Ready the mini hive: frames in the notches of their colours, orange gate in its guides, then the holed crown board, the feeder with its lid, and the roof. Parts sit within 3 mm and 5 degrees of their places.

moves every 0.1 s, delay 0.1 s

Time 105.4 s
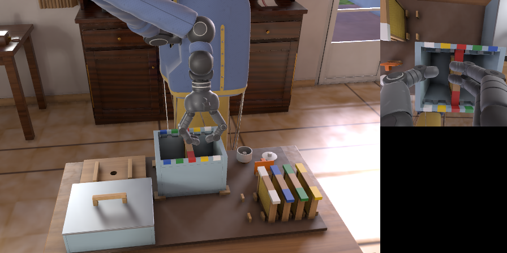C532 R511677512502597475401499488021t500478659i515521660m485521660e415555577

R538497479492500498500
R542498477e537504485
R544499475e543505485
R544499475500499500500e543508485
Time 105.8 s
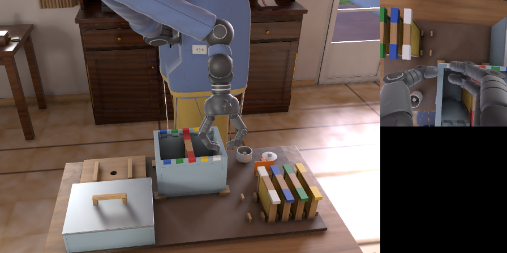C532 R525676503504594466401500488021t500478659i515521660m485521660e429556571

R542501476502499500500e544511484
R541501476505500500500
R538503477509500501500
R535505478513500502500
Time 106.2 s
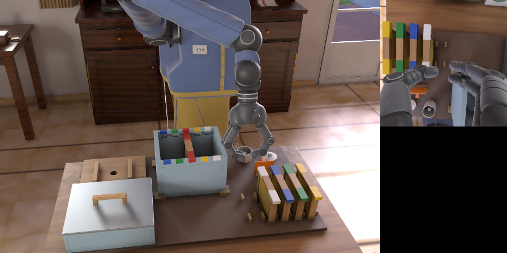C532 R546677490503596473401500487021t500478659i515521660m485521660e449559565

R532510481513500502500
R528514484510500501500
R517515490505500500500
R507513496501500500500
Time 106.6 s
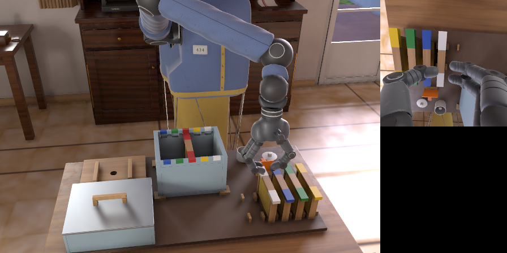C532 R559683481501600491401500487021t500478659i515521660m485521660e473568559

R501507500500500500500
hold
hold
hold
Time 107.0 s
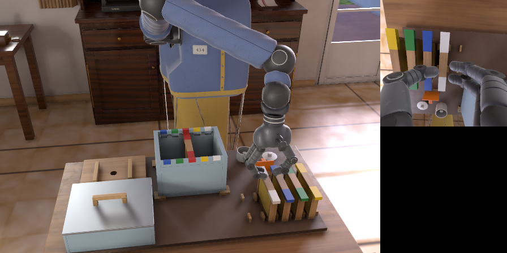C532 R560686481501600492401500487021t500478659i515521660m485521660e475572558

R501504500502500501500
R501510500505500501500
R502513500506500501500
R502512500504500501500
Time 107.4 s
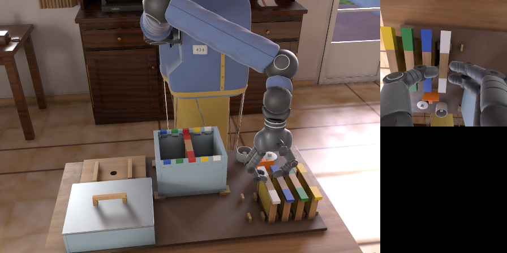C532 R560689481500600496401500487021t500478659i515521660m485521660e478574557

R501511501502500500500
R500508501t500505500i500495500m500495500
R500504501t500506500
Ri500495500m500495500
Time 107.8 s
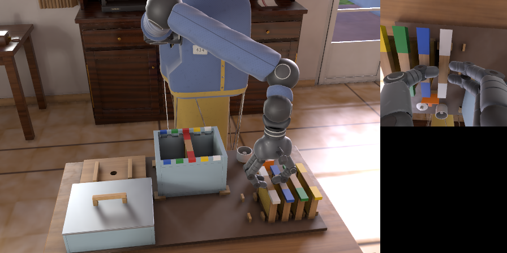C532 R560694480500600500401500487016t500480659i515519660m485519660e480578555

Rt500499499i500499499m500499499
Rt500501498i500498499m500498499
Rt500503497i500497498m500497498
Rt500503498i500498499m500498499
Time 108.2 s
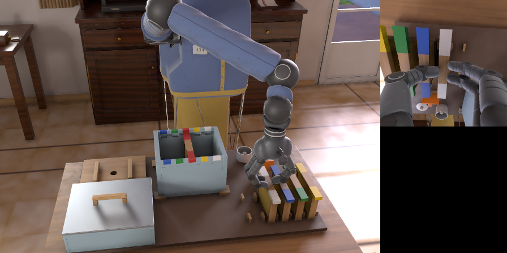C532 R560694480500600499401500487015t500480659i515518660m485518660e480578555

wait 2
Rt500504498
hold
R501498501
R501497501
hold
R500495502
R500488502
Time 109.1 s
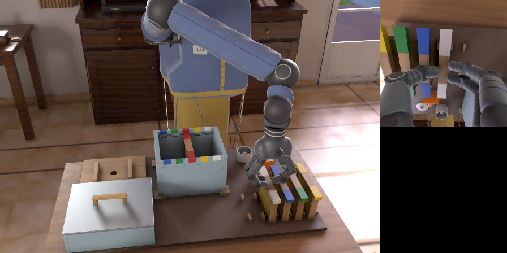C532 R560694480500600499401500487015t500481659i515518660m485518660e481578555

R500480501
R499472503
R497466506
R490460512
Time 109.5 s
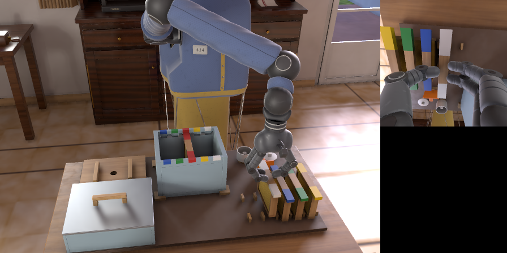C532 R559686481500600499401500487015t500481659i515518660m485518660e480574557

R483456518
R477458523
R473463527
R470468531
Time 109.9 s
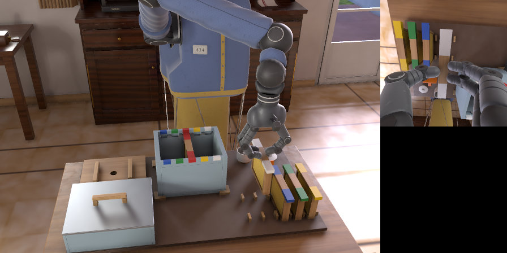C532 R552668488500600499401500487015t500481659i515518660m485518660e470561563

R468471532e463477516
R467474533
R467476534
R466479535
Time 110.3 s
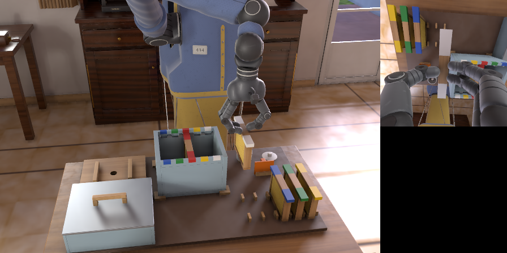C532 R538656502500600498401500487015t500481659i515518660m485518660e451550571

R465483536
R467492534
R471501529
R481510519
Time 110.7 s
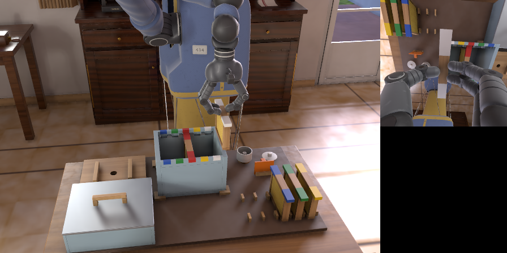C532 R523649517501600498401500487015t500481659i515518660m485518660e432545579

R492514509
R499510504
R501502502
hold
